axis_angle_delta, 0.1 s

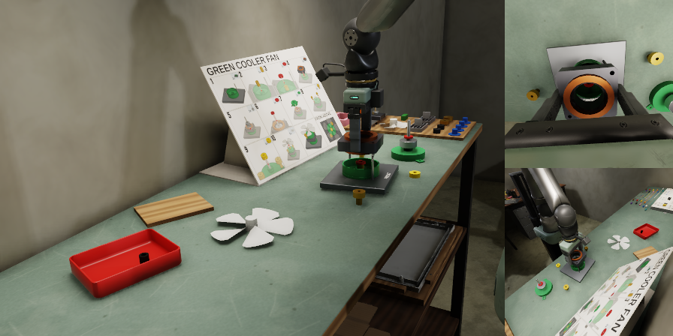R 461 -149 94, 0 0 -100, 12 -99 0, 84. Base. Camera 79 846 404, 53 -78 -33, -84 -54 -7

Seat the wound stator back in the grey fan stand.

position: 0.0 0.0 -0.2; rotation: -0.41 -0.88 0.25 0.1; gripper: 7.4
base: 0.0 0.0 0.0
